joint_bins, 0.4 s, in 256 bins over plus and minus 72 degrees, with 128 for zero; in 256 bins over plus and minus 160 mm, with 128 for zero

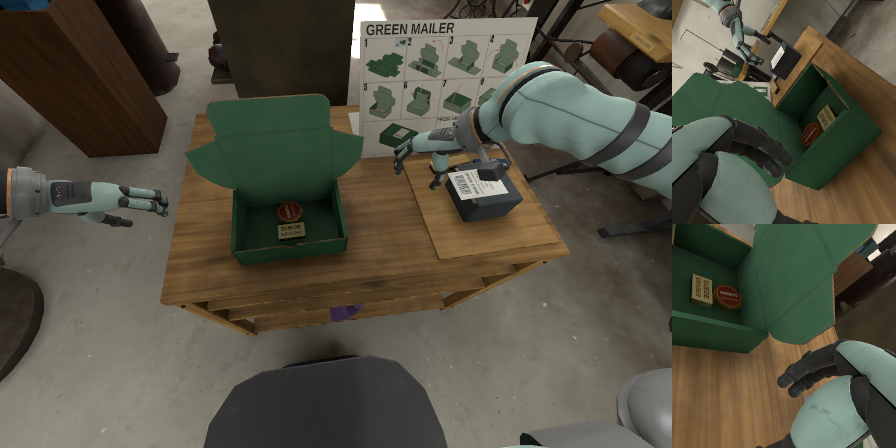R joints 58 79 -39 121 104 -71 27, 491 -217 163, -6 -3 -100, 68 73 -6, 57, tips 13 5 105, 17 75 105, 3 76 105. L joints 23 65 2 116 125 -82 -29, 464 267 153, 21 -17 -96, -17 96 -20, 51, tips 12 -7 104, 18 -71 105, 4 -71 105. Torso joints 145. Base. Head -8 46. Camera 203 -11 536, 48 -10 -87, -13 -99 4

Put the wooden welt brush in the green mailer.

116 142 132 116 126 139 129 178 128 127 128 128 128 128 128 127 128 128 128 128 128 128 128 128 162 128 128 128 128 128 128 128 128 128 128 128 128 128 128 128
